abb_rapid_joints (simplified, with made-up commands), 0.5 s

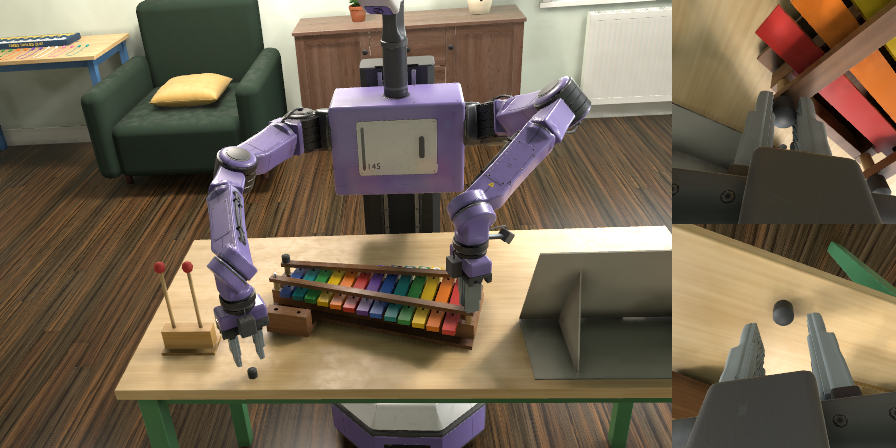R joints 95 29 69 47 -45 -95 14, 661 -298 60, -1 0 -100, 51 -86 -1, 37. L joints 122 26 46 90 -36 -77 -2, 545 150 103, 0 0 -100, -93 -36 0, 19. Torso joints 658. Base. Camera 1673 51 913, -87 -13 -48, -10 99 -8
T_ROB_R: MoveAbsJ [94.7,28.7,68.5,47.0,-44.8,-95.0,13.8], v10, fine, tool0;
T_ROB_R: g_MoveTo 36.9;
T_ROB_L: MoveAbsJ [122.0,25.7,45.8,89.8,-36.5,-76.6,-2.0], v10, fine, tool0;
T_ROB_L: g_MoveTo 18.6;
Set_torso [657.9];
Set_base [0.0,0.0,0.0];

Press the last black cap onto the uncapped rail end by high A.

T_ROB_R: MoveAbsJ [94.3,28.1,68.6,45.8,-44.5,-95.2,13.4], v10, fine, tool0;
T_ROB_L: MoveAbsJ [121.0,25.3,45.5,89.2,-37.1,-75.7,-2.5], v20, fine, tool0;
T_ROB_L: g_MoveTo 0.1;
